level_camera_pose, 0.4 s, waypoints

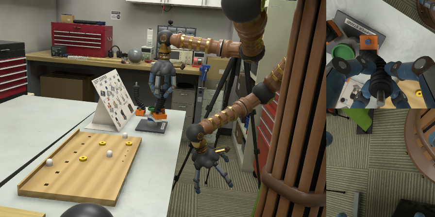R 290 691 1278, 42 85 30, -66 52 -54, 195, tips 0 -110 179, 109 0 179, 0 109 179, -109 0 179. L 15 353 1473, -1 100 0, 92 1 -39, 27, tips 0 23 178, 24 0 178, 0 -23 178, -23 0 178. Base. Camera 1311, 2 28 96, 100 -7 0
R572673570542585530434552446195t500500500i500500500m500500500r500500500 L504588618499600500592501461027t500500500i500500500m500500500r500500500 B500500500

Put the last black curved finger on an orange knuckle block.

R572673570543585530434552446195 L504591618499600501592501461012t500482489i473499483m501527483r525500485
